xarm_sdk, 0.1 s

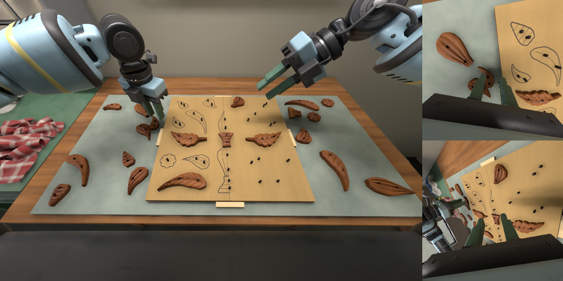R 551 -150 149, -1 66 -75, 3 -75 -66, 36. L 553 179 59, 0 0 -100, -38 -93 0, 30. Base. Head 0 55. Camera 220 0 383, 57 0 -82, 0 -100 0
right.set_servo_cartesian([551.2, -149.9, 149.1, -138.5, -0.4, 1.6])
right.set_gripper_position(280)
left.set_servo_cartesian([553.1, 178.9, 59.4, 179.9, 0.1, -22.2])
left.set_gripper_position(232)
base.move(0.0, 0.0, 0.0)
head.move(0.0, 55.0)

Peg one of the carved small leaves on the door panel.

right.set_servo_cartesian([544.1, -126.0, 163.9, -129.3, -0.4, 1.9])
left.set_servo_cartesian([552.9, 186.9, 56.1, 179.9, 0.0, -5.9])
base.move(0.1, 0.0, 0.0)
